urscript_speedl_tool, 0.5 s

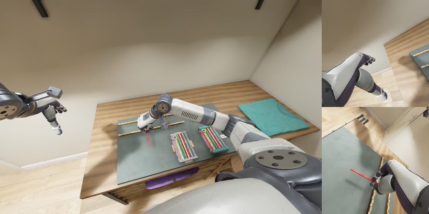R -77 559 361, 4 100 8, -99 5 -16, 0, tips 15 37 124, 16 54 126, 6 43 71, -10 41 63, -21 40 58. L -391 360 284, 0 100 0, 42 0 -91, 96, tips 15 12 123, 21 -106 124, 4 -106 125, -13 -107 122, -28 -104 102. Base. Camera 1429, 0 71 70, 100 0 0

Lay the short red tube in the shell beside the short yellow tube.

speedl(in_tool([0.123, -0.210, 0.004, 0.07, -0.10, 0.01]), a=5) # right
rq_move(255) # right
set_thumb([0.000, 0.000, 0.000]) # right
set_index([0.000, 0.000, 0.000]) # right
set_middle([0.000, 0.000, 0.000]) # right
set_ring([0.000, 0.000, 0.000]) # right
set_little([0.000, 0.000, 0.000]) # right
speedl(in_tool([0.000, 0.000, 0.000, 0.00, 0.00, 0.00]), a=5) # left
rq_move(0) # left
set_thumb([0.000, 0.000, 0.000]) # left
set_index([0.000, 0.000, 0.000]) # left
set_middle([0.000, 0.000, 0.000]) # left
set_ring([0.000, 0.000, 0.000]) # left
set_little([0.000, 0.000, 0.000]) # left
set_base([0.000, 0.000, 0.000])
